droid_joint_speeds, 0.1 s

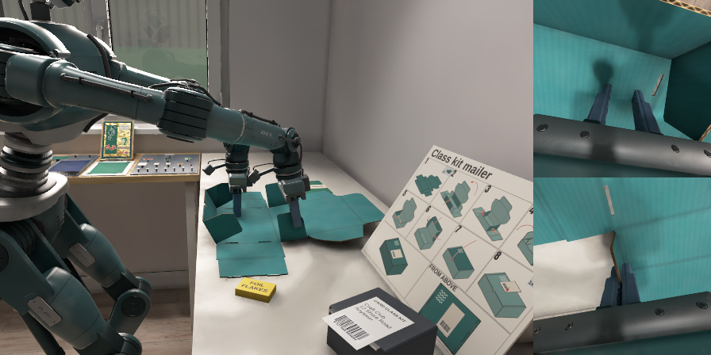R joints 78 18 -100 62 77 -67 50, 599 -119 58, 19 -3 -98, 3 100 -2, 3. L joints 74 22 -103 83 77 -70 64, 467 78 15, 0 -1 -100, 3 100 -1, 31. Torso joints 387. Base. Camera 369 -995 441, 16 94 -29, 99 -16 2

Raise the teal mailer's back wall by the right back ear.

[0.10, 0.25, -0.05, 0.61, -0.09, -0.08, 0.36, 0.96, 0.02, 0.02, 0.01, 0.04, 0.01, -0.02, 0.01, 0.72, -0.013, 0.000, 0.000, 0.00]
